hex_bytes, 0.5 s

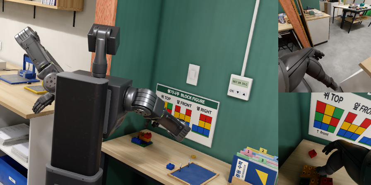R 153 690 1902, -24 92 30, 80 1 60, 47, tips 12 10 104, 20 69 106, 6 69 105, -8 34 54, -18 34 48. L -463 594 1745, -26 82 52, 71 -21 67, 81, tips 13 10 103, 18 -89 104, 3 -89 105, -11 -90 102, -24 -88 86. Base. Camera 790, 3 25 97, 99 -12 0

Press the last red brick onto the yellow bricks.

9729D5A4963B7F4C0B6A380080080080080080080080080080080480E80B7F3819803800805800800800000800800800800800800800800800800800800800800800800800800
